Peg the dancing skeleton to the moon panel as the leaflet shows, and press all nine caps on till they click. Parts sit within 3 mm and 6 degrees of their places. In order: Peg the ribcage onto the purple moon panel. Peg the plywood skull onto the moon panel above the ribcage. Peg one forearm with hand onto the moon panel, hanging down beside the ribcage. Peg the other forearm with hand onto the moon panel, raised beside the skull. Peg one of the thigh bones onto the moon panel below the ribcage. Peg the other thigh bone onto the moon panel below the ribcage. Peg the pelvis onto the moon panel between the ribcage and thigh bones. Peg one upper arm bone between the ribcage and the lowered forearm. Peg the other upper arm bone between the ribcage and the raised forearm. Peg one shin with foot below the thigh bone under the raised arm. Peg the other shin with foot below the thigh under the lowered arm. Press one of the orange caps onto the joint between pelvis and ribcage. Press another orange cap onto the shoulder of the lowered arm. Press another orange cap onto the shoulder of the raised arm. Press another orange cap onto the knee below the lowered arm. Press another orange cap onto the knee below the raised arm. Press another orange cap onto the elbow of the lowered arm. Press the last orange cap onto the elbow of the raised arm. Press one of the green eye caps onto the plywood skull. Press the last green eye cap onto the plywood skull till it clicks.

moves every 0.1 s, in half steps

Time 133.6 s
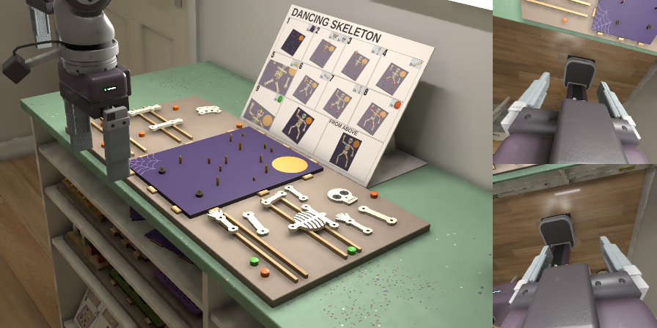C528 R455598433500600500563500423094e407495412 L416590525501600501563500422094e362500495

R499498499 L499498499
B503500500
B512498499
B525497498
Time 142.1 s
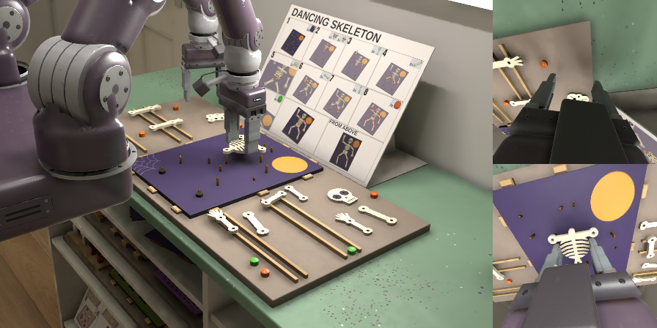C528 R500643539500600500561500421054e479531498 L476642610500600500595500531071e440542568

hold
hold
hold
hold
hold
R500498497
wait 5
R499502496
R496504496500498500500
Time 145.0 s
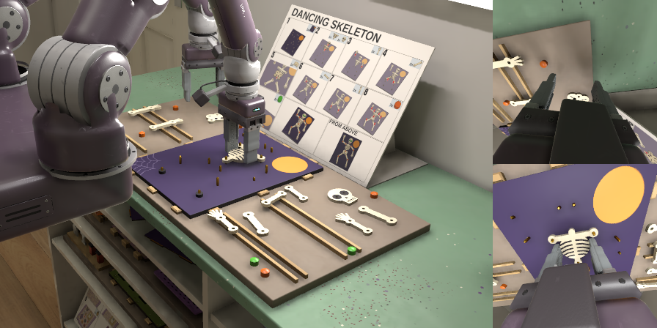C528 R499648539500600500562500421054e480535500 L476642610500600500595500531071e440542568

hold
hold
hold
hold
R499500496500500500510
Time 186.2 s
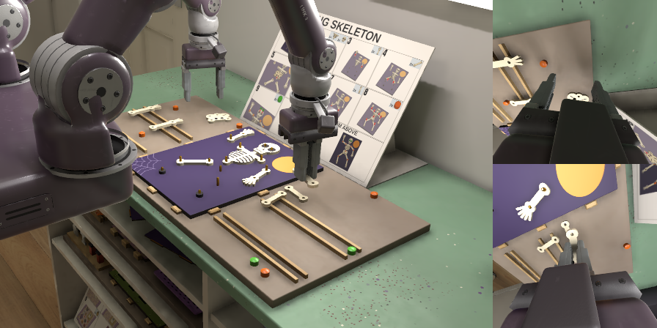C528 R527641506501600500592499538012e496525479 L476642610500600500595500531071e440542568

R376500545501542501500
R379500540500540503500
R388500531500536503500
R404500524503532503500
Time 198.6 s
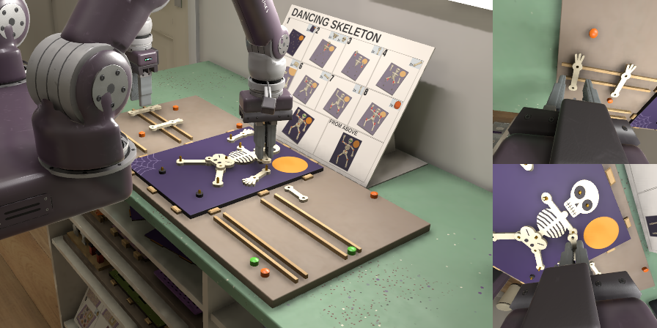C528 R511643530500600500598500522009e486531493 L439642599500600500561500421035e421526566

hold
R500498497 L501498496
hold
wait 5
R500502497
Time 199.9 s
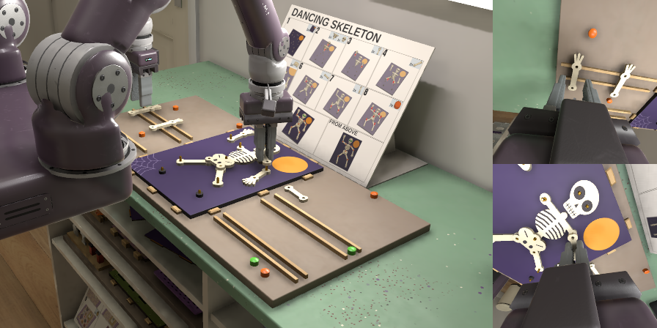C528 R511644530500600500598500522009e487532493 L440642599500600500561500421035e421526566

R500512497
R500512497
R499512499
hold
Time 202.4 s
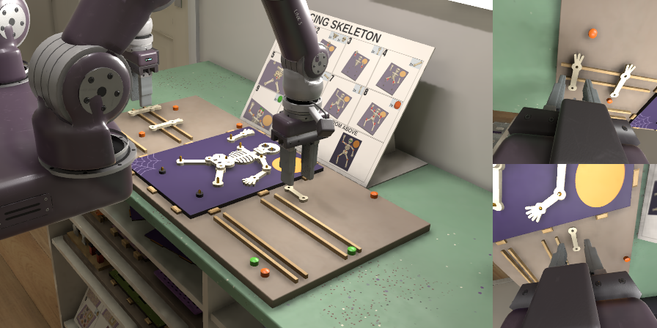C528 R526643506500600500583500556036e497528480 L440642599500600500561500421035e421526566

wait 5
R499498499
hold
hold
R497510500500500500488
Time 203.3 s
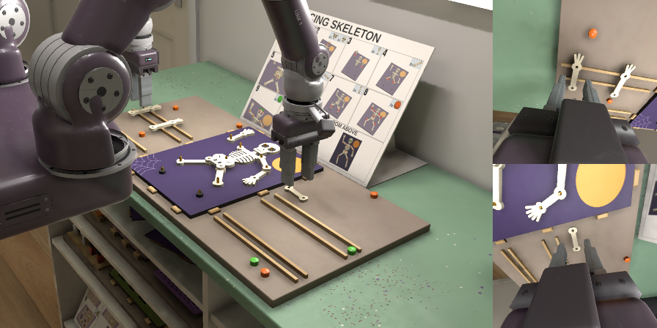C528 R526643506500600500583500556031e497528480 L440642599500600500561500421035e421526566

R497524500
R497532500
R500530500
R499522499
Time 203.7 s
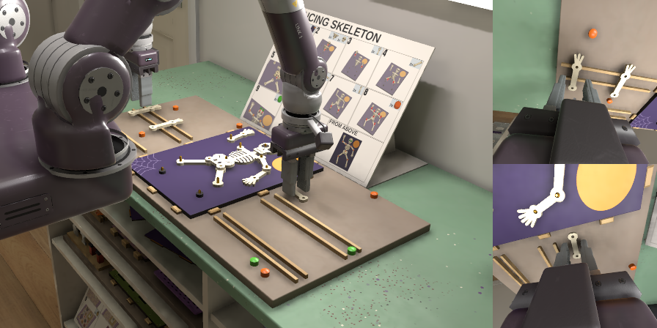C528 R526649507500600500583501556024e499532482 L440642599500600500561500421035e421526566

R500512497501500499476
hold
hold
hold
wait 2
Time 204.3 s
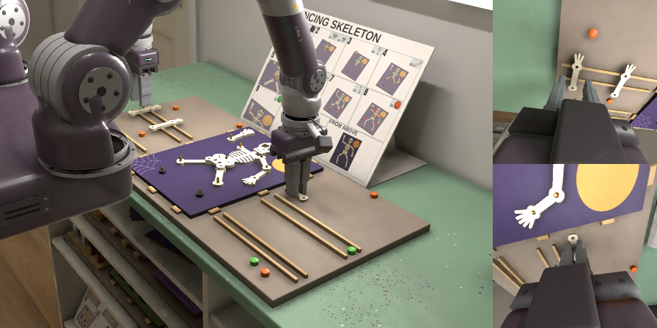C528 R526651507500600500583500556009e499533482 L440642599500600500561500421035e421526566

R497484500
R491466508
R476454535500502500500
R458454563500504500500
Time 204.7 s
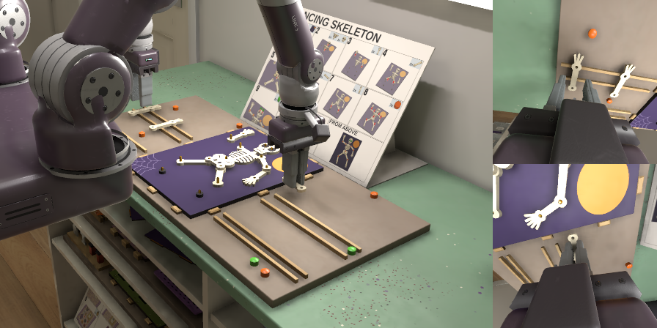C528 R524645510500600500583499555009e496529482 L440642599500600500561500421035e421526566

R442466590500506500500
R434482607500508500500
R428494612500508503500
R429498611501506501500
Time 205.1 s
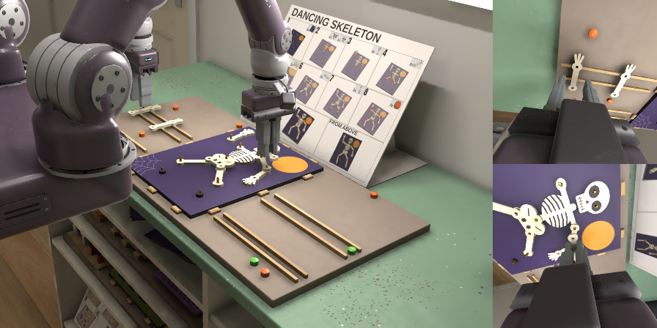C528 R511641531501600499586500551009e485530493 L440642599500600500561500421035e421526566

R434500601503506500500
R442500587503506500500
R455504569
R468510551501504501500
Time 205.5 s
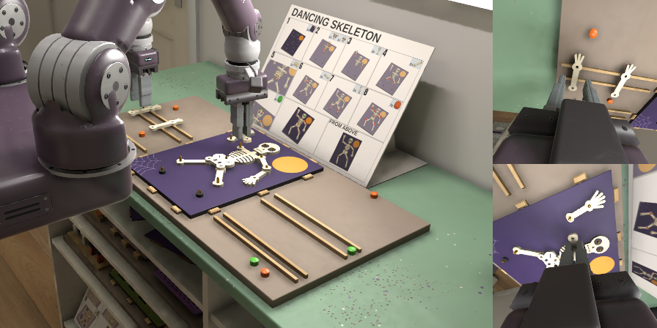C528 R498641550501600499588500548009e478537502 L440642599500600500561500421035e421526566

R483510528
R491506511
hold
hold
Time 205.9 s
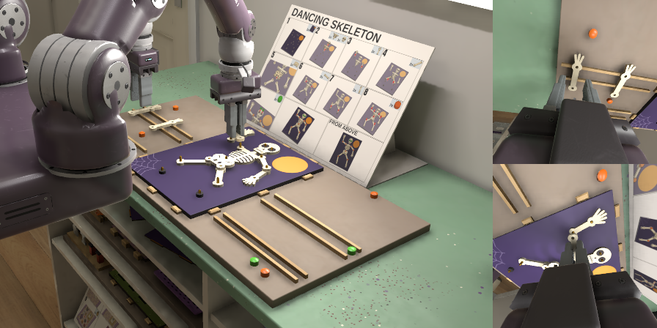C528 R496643554500600500588500547009e476540505 L440642599500600500561500421035e421526566

hold
hold
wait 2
R500500500 L500502500500500500490
R500502500 L500510500
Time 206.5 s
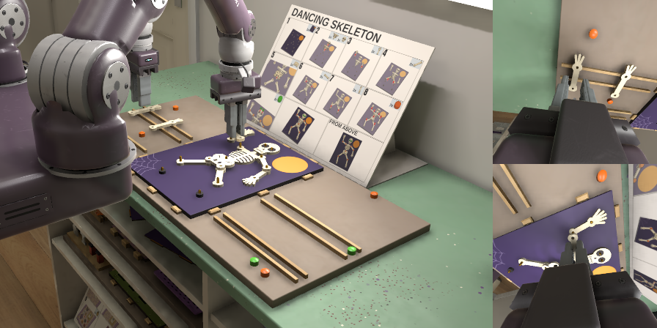C528 R496643555500600500588500547009e476540505 L440643599500600500561500421025e421526566

R500506500 L499516499
R500508497 L500518497
R500510497 L500518497
R500510497 L500514497
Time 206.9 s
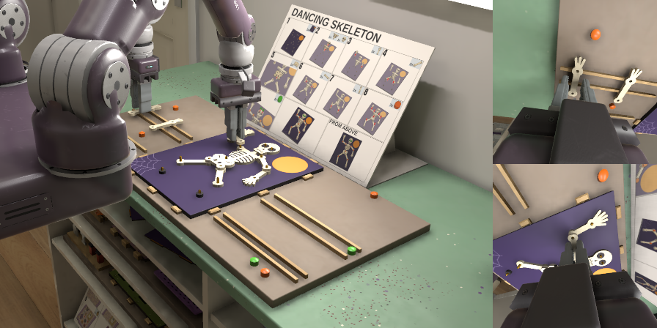C528 R496645555500600500588500547009e477542505 L440646599500600500561500421025e422529568

R500512497 L499508499
R500510497 L499502499500500500474
R500506497
L500498497
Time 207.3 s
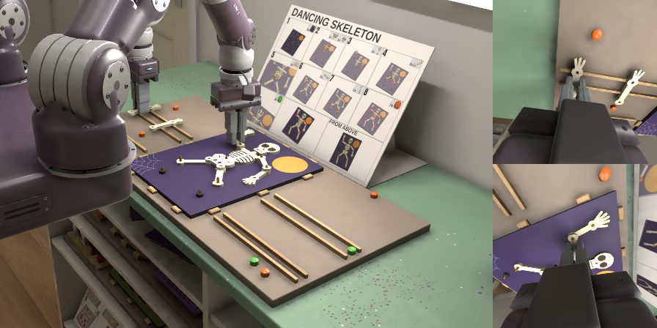C528 R496647555500600500588500547009e477543506 L440648599500600500561500421010e423530569

hold
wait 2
R500500497500500500510
R500500497500500500507
hold
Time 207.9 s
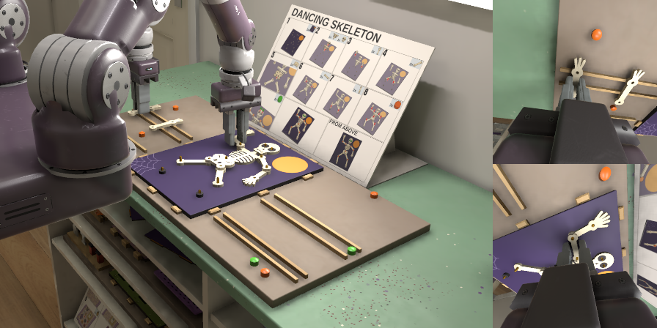C528 R496647555500600500588500547016e477543506 L440648599500600500561500421010e423530569

hold
R499490496 L503490494501506499500
R500476494500502500500 L509476486501518499500
R504470479500508500500 L519466473500538500500
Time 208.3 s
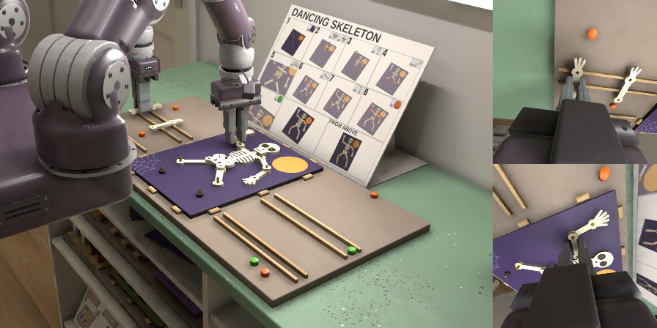C528 R496646554500600499589500546016e477542505 L441646598501600500556500417010e423528567

R515472455501518499500 L530462457500562500500
R523480430500530500514 L540468444500580500500
R531490411501538501500 L545480437500590500500
R535498399500542500500 L545492431500592500500
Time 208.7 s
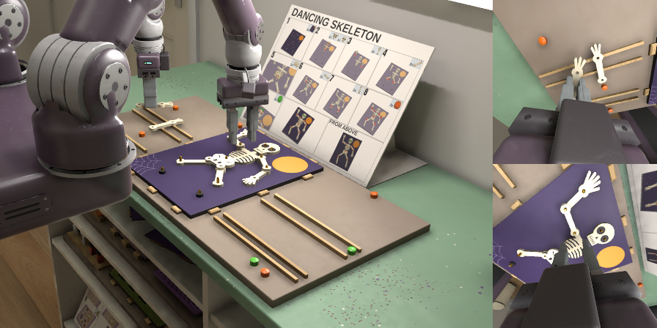C528 R501641542500600501596500528030e480533498 L448640588500600501505501400010e427522559

R538500390500542500500 L546498427499594499500
R538498384499542501500 L545498423499594499500
R538500379499544501500 L542498417499594499500
R537502372497544500500 L539498411500594500500
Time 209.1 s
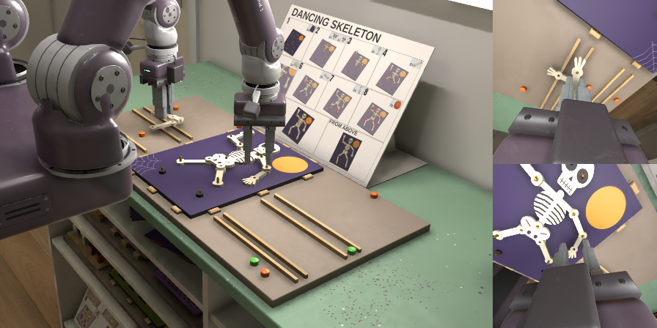C528 R509641518500600501600500497030e486525486 L458640572500600501439501420010e433521550

R533502365499544499500 L534498408500594500500
R530502356499544499500 L531498406499596499500
R526502349499544499500 L525498403497594500500
R516502345497544500500 L521498404497592500500
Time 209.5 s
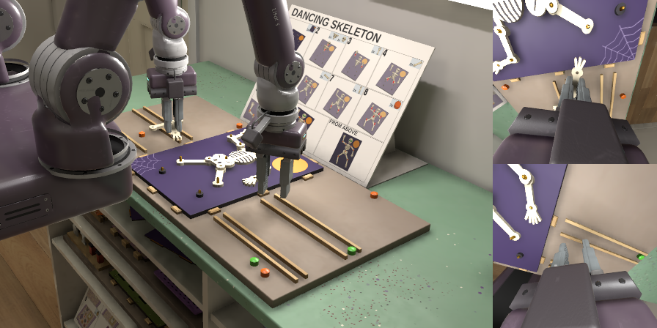C528 R516642488500600501594500465030e493520470 L465640552500600501402500478010e439519538

R503502340497544500500 L514498405497592500500
R492502349497540500500 L507502412499586499500
R482502364497536500500 L501506424499574499500
R476502389497530500500e521490432 L498508441497560500500e505502476
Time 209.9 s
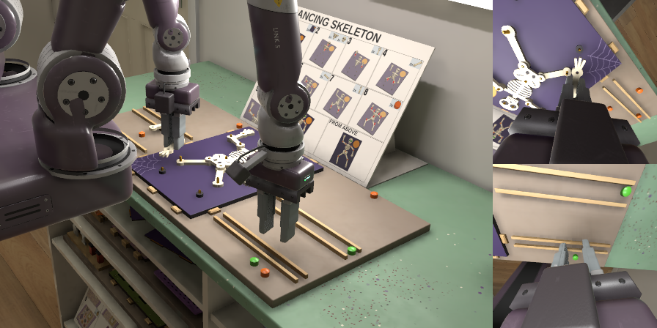C528 R515643457500600501579500439030e497518451 L467640533500600501408499540010e442518526

R475500421497522500500 L496508459497544500500
R481500452499514501500 L497506475499528499500
R489500474500508500500 L496502487499514499500
R494498489 L497498494500506500500
